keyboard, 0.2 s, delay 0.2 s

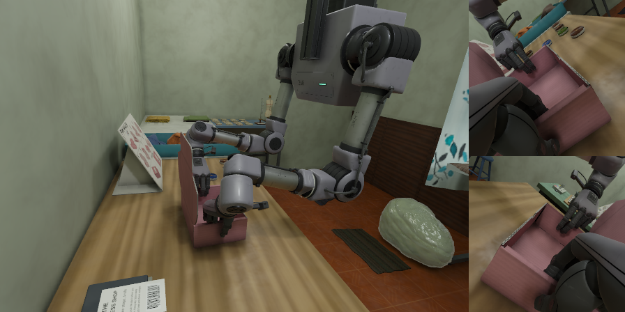R -93 427 844, 4 99 -13, 33 -14 -93, 4, tips 14 34 124, 21 52 123, 5 53 122, -12 43 56, -28 41 51. L -14 430 620, -6 99 12, 34 13 -93, 13, tips 15 -34 123, 22 -62 125, 5 -63 125, -12 -43 56, -28 -40 51. Base. Camera 1256, 2 31 95, 100 -6 0

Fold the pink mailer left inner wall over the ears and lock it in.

R> x4 L> z7 thumb -1 2 0 index 0 -1 0 middle 0 -1 0 ring 0 1 5 little 1 1 2
